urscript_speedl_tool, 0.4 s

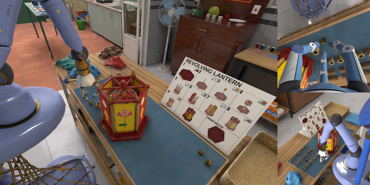R -255 527 621, 0 100 -1, 23 1 97, 27, tips 0 -22 146, 19 10 147, -19 11 147. Base. Camera 1396, 2 62 79, 100 -4 0

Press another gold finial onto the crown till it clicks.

speedl(in_tool([-0.002, -0.003, 0.044, -0.02, 0.00, -0.02]), a=5)
rq_move(206)
set_thumb([0.000, 0.000, 0.000])
set_index([0.000, 0.000, 0.000])
set_middle([0.000, 0.000, 0.000])
set_base([0.000, 0.000, 0.000])
